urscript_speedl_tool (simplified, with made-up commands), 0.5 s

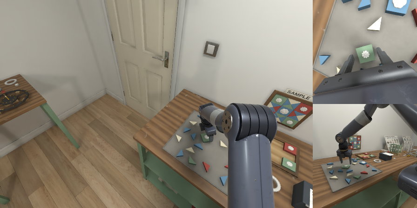R 315 715 475, 29 96 3, 9 1 -100, 69. Base. Camera 771, 0 70 72, 100 0 0

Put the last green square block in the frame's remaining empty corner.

speedl(in_tool([-0.013, 0.000, 0.045, 0.00, 0.00, 0.00]), a=5)
rq_move(94)
set_base([0.000, 0.000, 0.000])
